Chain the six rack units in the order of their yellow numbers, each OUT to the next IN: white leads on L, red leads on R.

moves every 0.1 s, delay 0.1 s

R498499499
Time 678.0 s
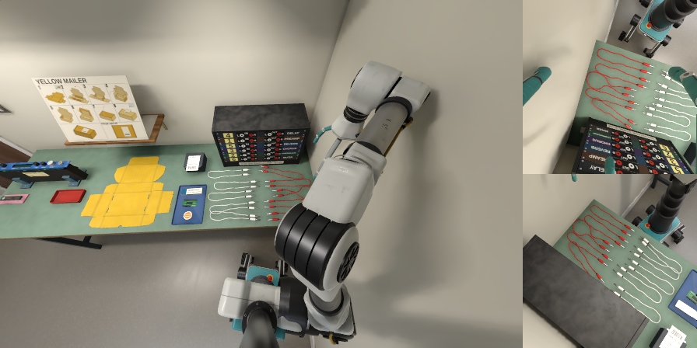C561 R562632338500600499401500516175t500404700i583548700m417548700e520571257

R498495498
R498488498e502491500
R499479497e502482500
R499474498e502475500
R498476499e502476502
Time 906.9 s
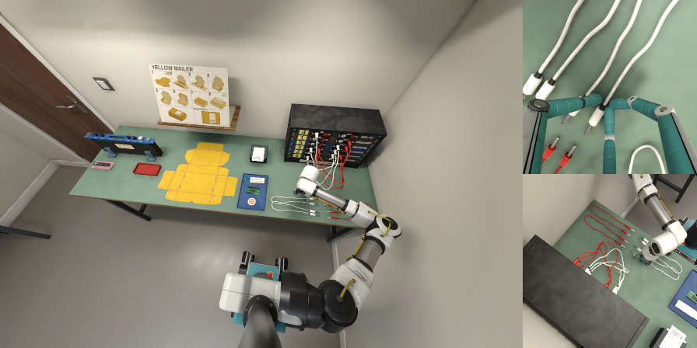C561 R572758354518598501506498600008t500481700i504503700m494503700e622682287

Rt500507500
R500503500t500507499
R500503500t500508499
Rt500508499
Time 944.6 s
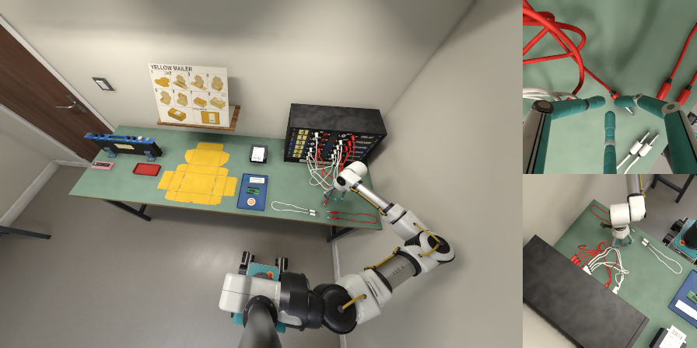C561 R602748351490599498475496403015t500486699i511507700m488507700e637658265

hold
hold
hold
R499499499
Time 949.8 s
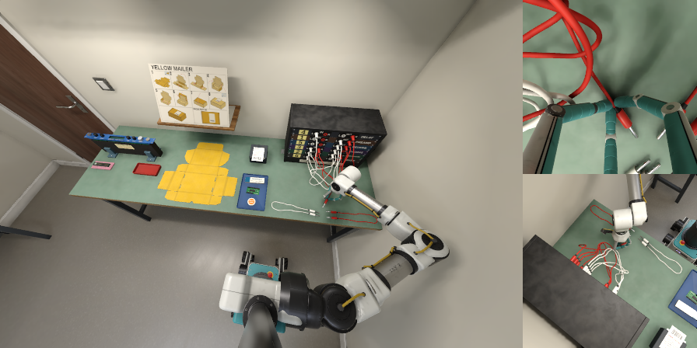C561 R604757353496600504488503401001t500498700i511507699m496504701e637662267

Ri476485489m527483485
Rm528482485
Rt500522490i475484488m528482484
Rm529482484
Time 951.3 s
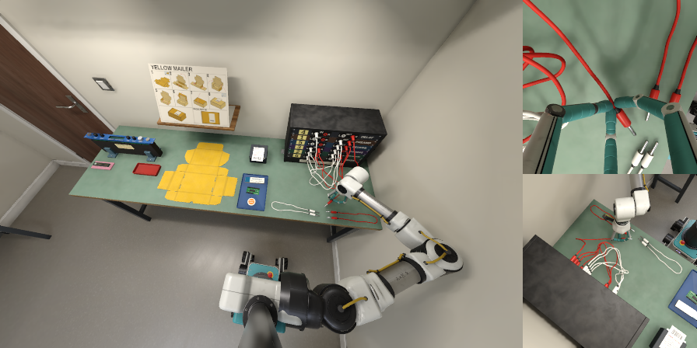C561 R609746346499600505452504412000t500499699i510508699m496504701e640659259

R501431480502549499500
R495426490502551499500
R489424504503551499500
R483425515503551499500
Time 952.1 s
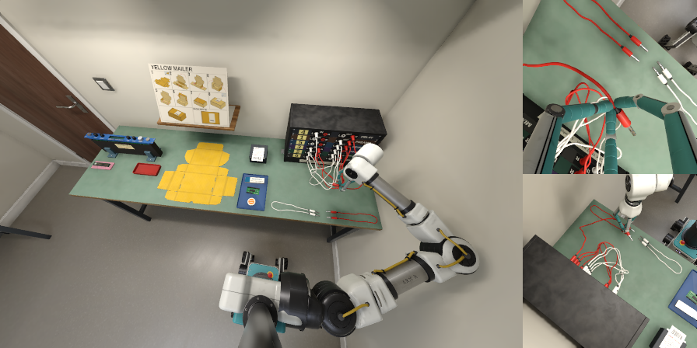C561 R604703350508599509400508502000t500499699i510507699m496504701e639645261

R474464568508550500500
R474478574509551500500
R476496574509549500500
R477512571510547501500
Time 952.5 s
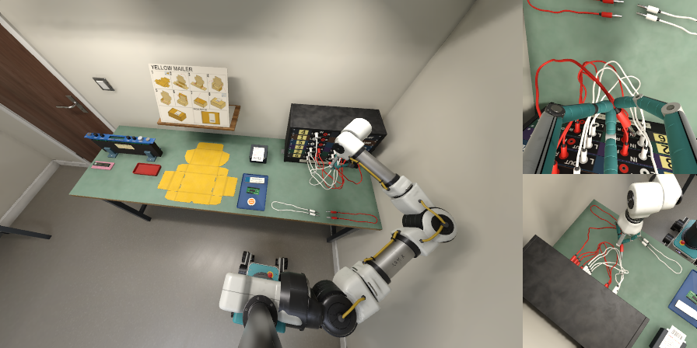C561 R598692369513599510413506549000t500499699i510507699m496504701e627637280

R480526561510543501500e461507544
R483533548510537501500e468512536
R487532534508530500500
R490527523507523500500
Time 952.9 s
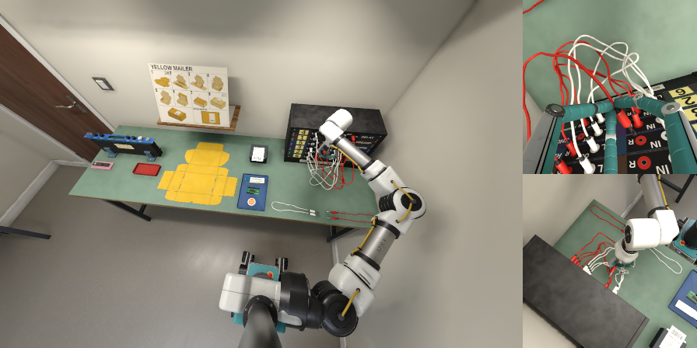C561 R592699391518598512450499586000t500499699i510507699m496504701e614638296

R493519513505515500500t500526488
hold
hold
R498500500
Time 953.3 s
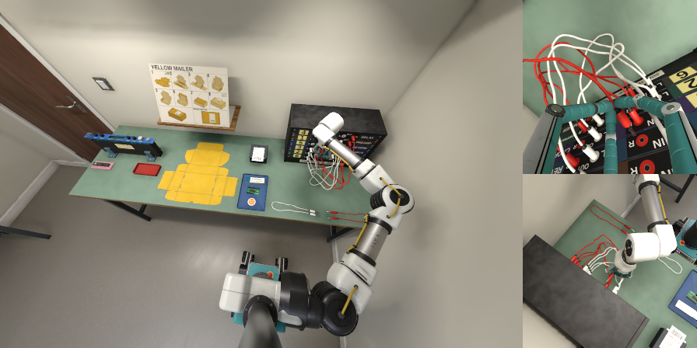C561 R590706396520597513465494593000t500499699i510507699m496504701e610642301

hold
hold
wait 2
R499498501502497500500
R499498503504494499500
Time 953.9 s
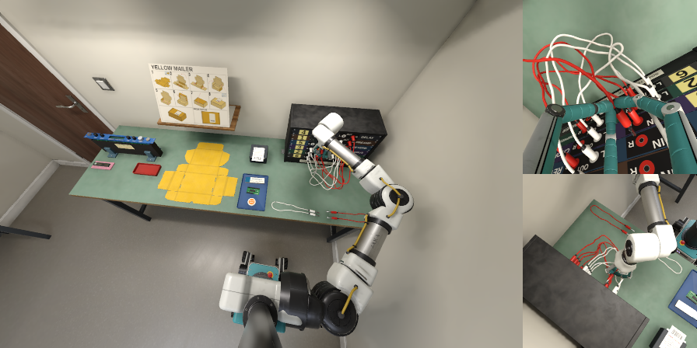C561 R590706396520597514465494593000t500499699i510507699m496504701e610642301

R499499506504494499500
R500499508503496499500
R500499510
R500498510
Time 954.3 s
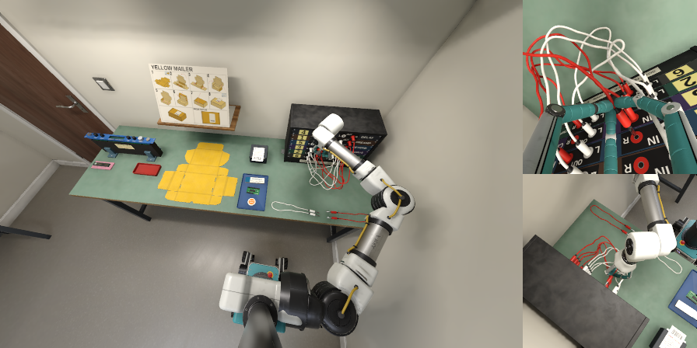C561 R590706399520596518460491591000t500499699i510507699m496504701e611643300

R499498507
hold
hold
Rt500523490i474483488m531481483
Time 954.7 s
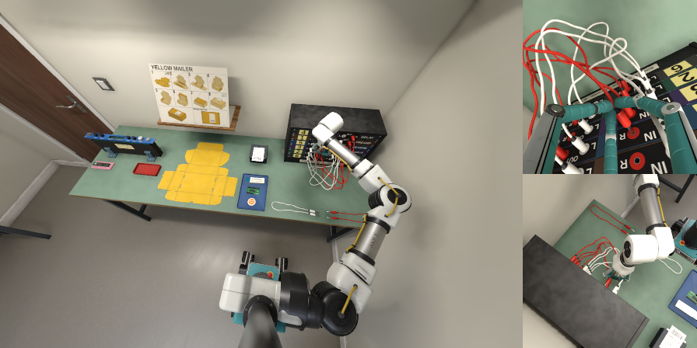C561 R590706401520596519459491591000t500499699i510507699m496504701e609643302

Rt500516494i483488493m522486489
Rt500513495i486490494m518488491
hold
hold
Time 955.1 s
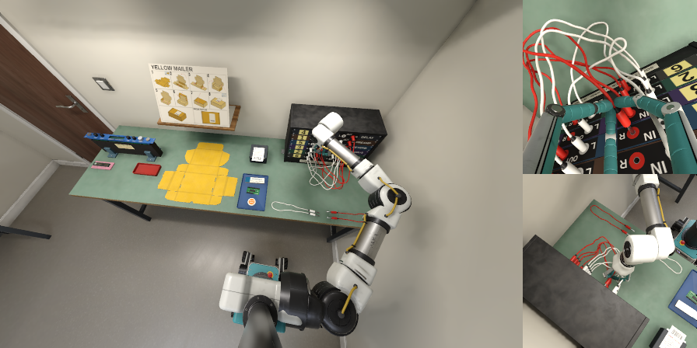C561 R590706401520596519459491591001t500498700i511507699m496504701e609643302

R499498499
R500498504
R501499508501499500500
R501499509506498499500
R501500505514497498500i485491494
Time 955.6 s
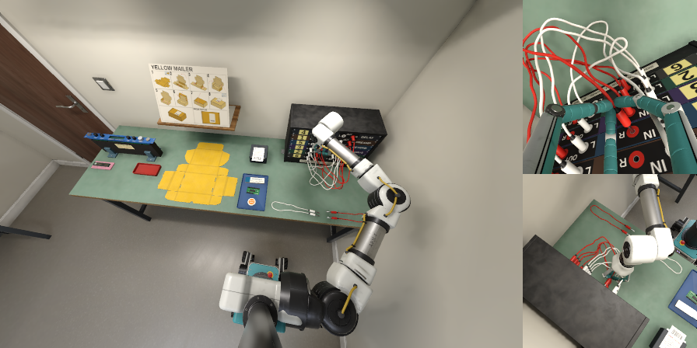C561 R590706403520596519459490591001t500498700i511507699m496504701e608643302

R500500500522495497500t500517493i482489492m522487489
R500502495529494497500t500519492i479488491m525485487e546516459
R499502494533494496500t500522490i476486489m528483485e547520453
R498504493535493496500t500524489i473485487m530482483
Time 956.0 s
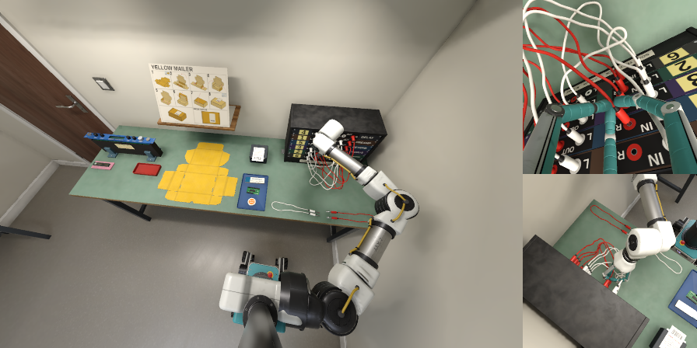C561 R591706405522592533456479587001t500497700i511506699m496503701e617646295

R498504494536493497500t500526488i470483486m533480481
R498505494536493497500t500527487i469483484m534480479
R498505495536493497500
R498505496535493496500i469483485
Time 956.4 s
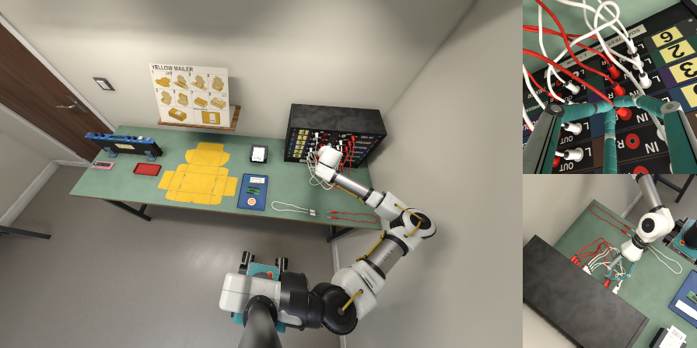C561 R592707405522569569448448568000t500498699i511506699m496503701e630655282

R498504497531493496500
R498502498526494497500
R498502499522495497500t500525489i471483486m534481481
R498502500520496498500t500520492i478487490m528485485e504523485
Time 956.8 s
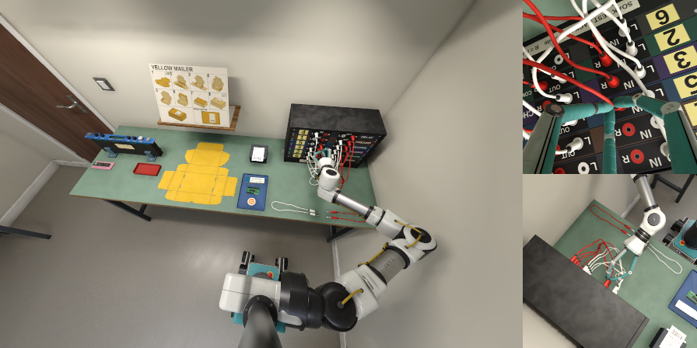C561 R591707405519542589442432545000t500499699i510506699m495502701e634667271

R499502501522496497500t500514495i484491494m521489490
R499503501522495497500t500509498i491495498m514492494
R499503504517496498500i491495497m513491494
R499501507
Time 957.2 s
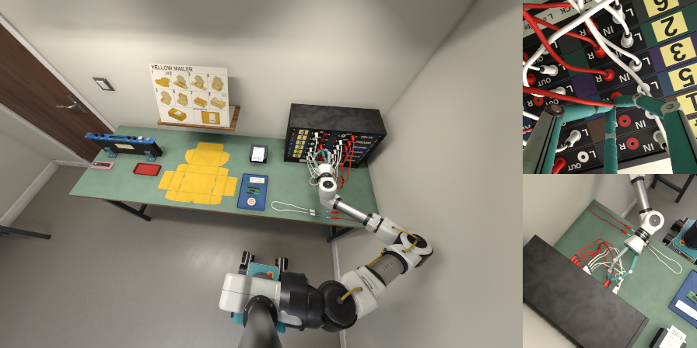C561 R591706405516521597439425526001t500498700i511506699m496504701e635675267

R499499510
R500498513t500512496i489494497m515490493
R500498516t500513495i487494496m516489492
R501498518t500514494i486493495m518488491
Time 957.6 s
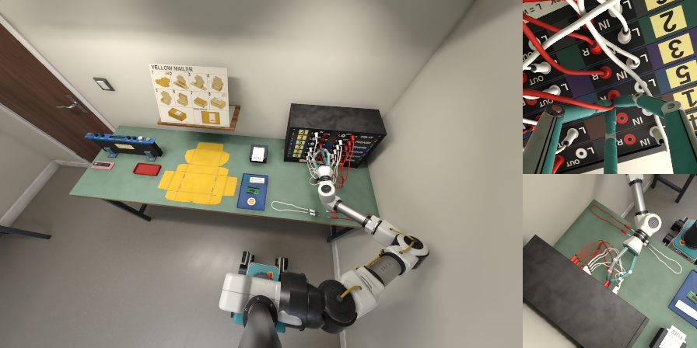C560 R590706407514513598438424518002t500497700i511505698m496504701e635678267

R500498518t500515494i484494495m519488491
R500498515t500516494i482493494m520487490
Rt500517493i481492493m522486489
Rt500518493i479492493m523485489
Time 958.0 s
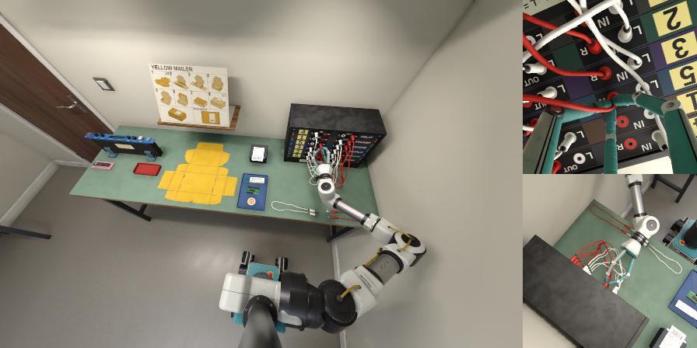C560 R591707410514512598438424518002t500497700i512504698m496504701e633679270

Rt500519492i478491492m524485488
Rt500521492i477490492m525484487
Rt500522491i475489491m527483486
Rt500523490i474489490m528482485
R499498507t500520491i476490491m525484486
R498498500t500507496i485495496m512492493
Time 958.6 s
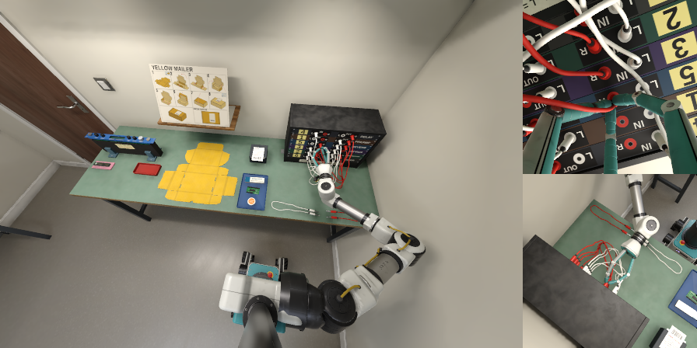C560 R591707411513512598438424518001t500498700i512503698m496504701e633679270

R498496493499499500500t500494499i496501500m498500497e506493491
R499494486497496501500t500489500i500503501m492503499
R501488479493491502500t500489501i500504502
R506480474488486503500i501504501
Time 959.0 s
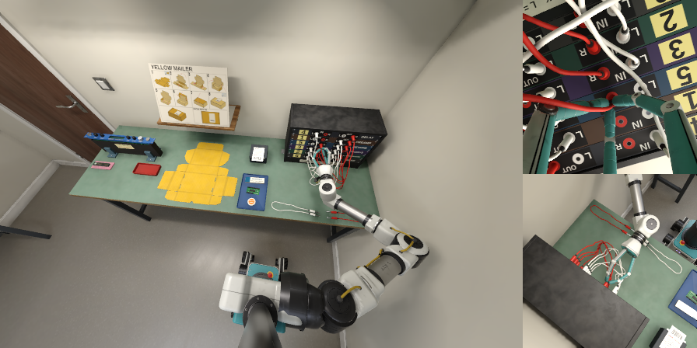C561 R590707408512513598438424518006t500492699i511504699m493504699e634677267

R507473474484488502500t500498500
R507470475480497499500t500501500i500500499
R505471470475507495500i500499500
R505474460469516491500e500450507
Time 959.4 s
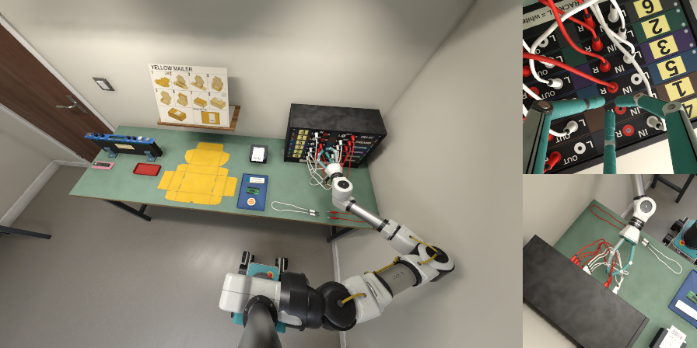C561 R592699400502531595437427525015t500486700i512507699m488507699e640667257

R503482443464522490500e495450517
R499493427461525491500
R493507418462527494500
R487519416466527497500
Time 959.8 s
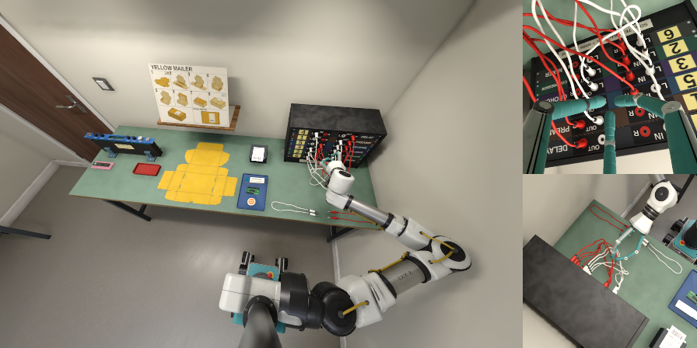C561 R595696381525561575441448562015t500486700i512507700m488507699e640652260

R481530420471527501500
R477541427475527504500e486493529
R473551436478527507500e486500528
R470559444481527510500e487508527
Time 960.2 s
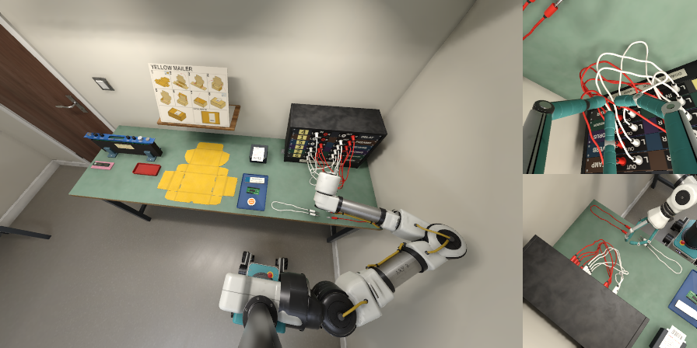C561 R592705357539579547460468586015t500486700i512507700m488507699e636646268

R469566454483527513500e488519525
R469570464486528516500e490525520
R472570474487528517500e494527514
R475565483489526518500
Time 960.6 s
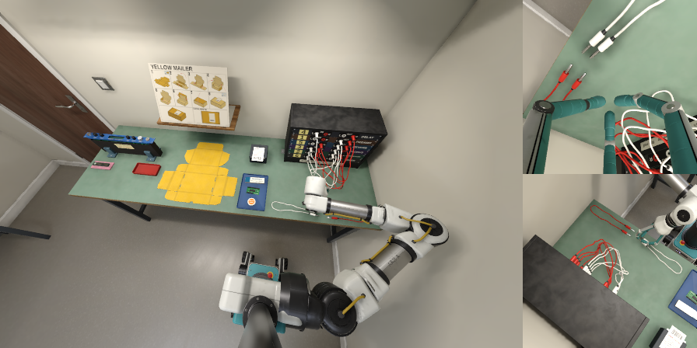C561 R582729338537592516495485599015t500486700i512507700m488507699e632650277

R481554491491523517500
R487541496493520515500
R493526499496515512500
hold
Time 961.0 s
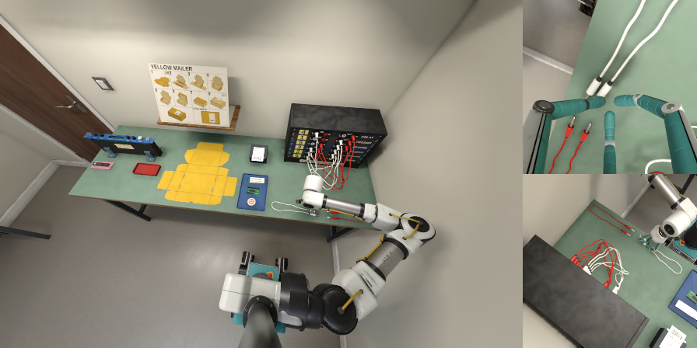C561 R575745334524597501519495598015t500486700i512507700m488507699e630658280

R498505500
hold
R499499500500500500500
hold
Rt500492500i495498500m504498500
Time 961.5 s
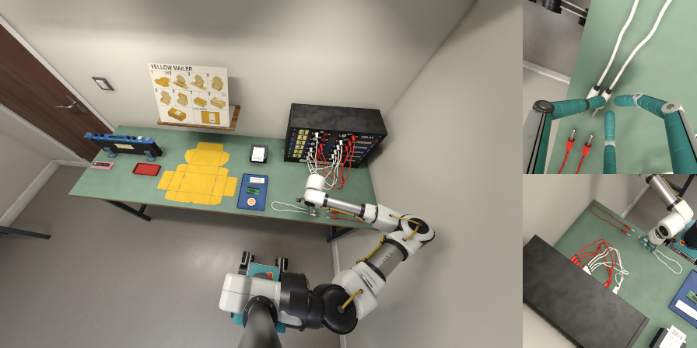C561 R574749334517598497527498596015t500486700i512507700m488507699e631660279

hold
Rt500493500m504498500
hold
hold
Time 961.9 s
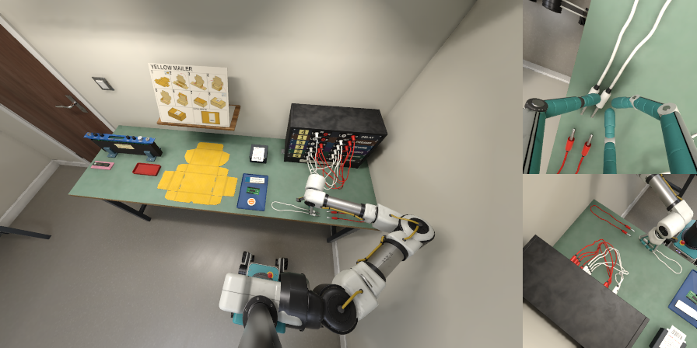C561 R574749334517598497527498596014t500478700i507505700m492504699e631660279

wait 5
R496505500
R494511501500501500500
R492517502
R492519503500501500500
